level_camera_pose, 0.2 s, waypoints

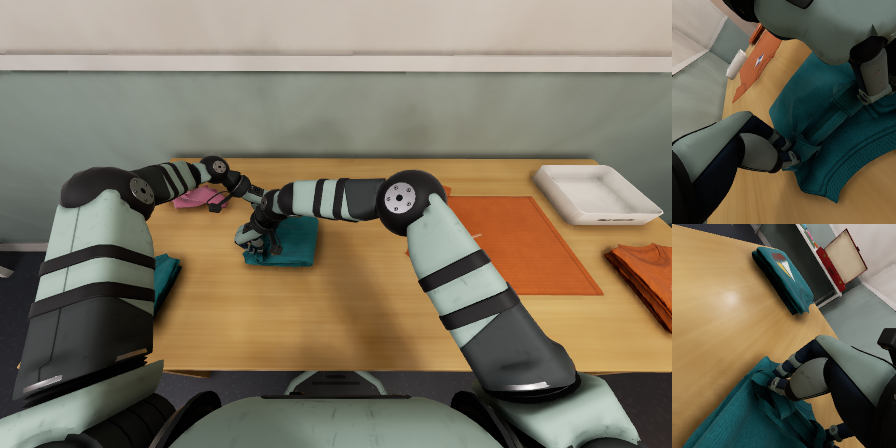R -224 539 321, 0 100 1, -100 0 -1, 0, tips 12 28 105, 15 41 105, 4 41 106, -11 38 102. L -209 540 446, 1 100 0, -100 1 -3, 0, tips 12 -30 106, 15 -43 105, 4 -43 105, -11 -39 103. Base. Head 0 52. Camera 584, 0 79 61, 100 0 0
R444635330500600501400500499000t500500500i500500500m500500500r500500500 L448635362501600500400501497000t500500500i500500500m500500500r500500500 B500500500 E500500

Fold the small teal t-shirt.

R443635330500600501400500499009t501493499i502517502m499516500r499523502 L447635362501600500400501497010t501508499i502485502m499483501r500480501
